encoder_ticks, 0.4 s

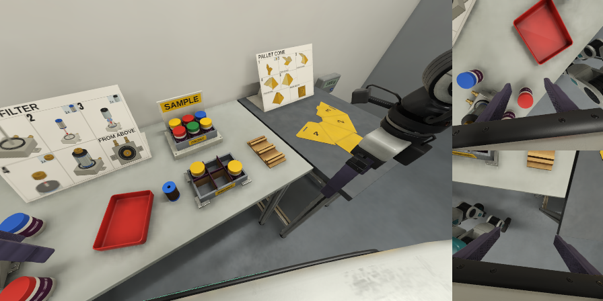R joints 82 89 -67 135 -79 101 28, 290 -349 179, 0 0 -100, 32 -95 0, 128. L joints 114 99 -105 135 94 -98 11, 277 383 147, 1 -1 -100, -45 -90 1, 78. Torso joints 399. Base. Camera 147 -14 516, 65 -12 -75, -18 -98 0
2981,3061,1286,3584,1145,3193,2372,128,3349,3169,852,3588,3119,934,2175,78,399,0,0,2048

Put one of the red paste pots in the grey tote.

2977,3061,1281,3586,1138,3188,2372,128,3280,3371,863,3612,3031,940,1997,78,403,0,0,2048
